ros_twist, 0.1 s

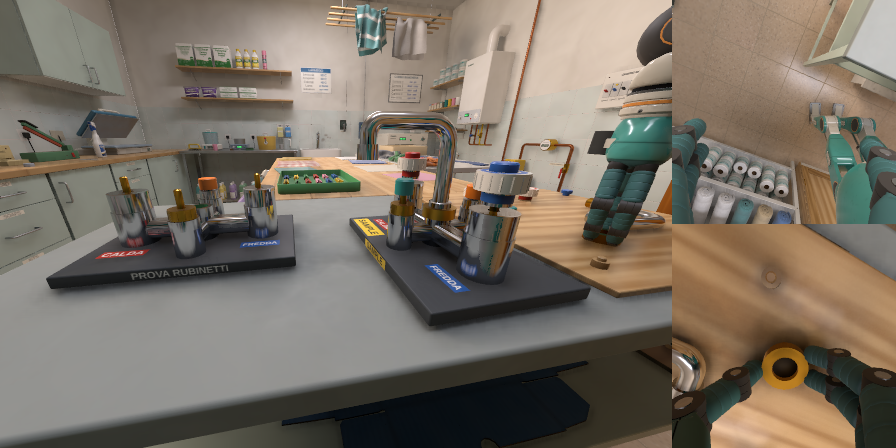R 266 -547 887, 0 3 -100, -16 99 3, 33, tips 0 -26 146, 12 25 147, -12 24 147. L 301 380 1116, 0 0 -100, 0 -100 0, 126, tips 0 75 145, 12 -74 147, -12 -74 147. Base. Head -30 20. Camera 184 -47 1010, 81 -47 -34, -50 -87 0

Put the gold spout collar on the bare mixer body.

right_twist: {linear: {x: 0.000, y: 0.000, z: 0.000}, angular: {x: 0.00, y: 0.00, z: 0.00}}
right_gripper: {position: 0.017}
right_thumb: {thumb_x: 0.000, thumb_y: 0.059, thumb_z: -0.021}
right_index: {index_x: 0.000, index_y: -0.055, index_z: -0.015}
right_middle: {middle_x: 0.000, middle_y: -0.053, middle_z: -0.018}
left_twist: {linear: {x: 0.000, y: 0.000, z: 0.000}, angular: {x: 0.00, y: 0.00, z: 0.00}}
left_gripper: {position: 0.126}
left_thumb: {thumb_x: 0.000, thumb_y: 0.000, thumb_z: 0.000}
left_index: {index_x: 0.000, index_y: 0.000, index_z: 0.000}
left_middle: {middle_x: 0.000, middle_y: 0.000, middle_z: 0.000}
cmd_vel: {linear: {x: 0.000, y: 0.000}, angular: {z: 0.00}}
head: {pan: 0.00, tilt: 0.00}
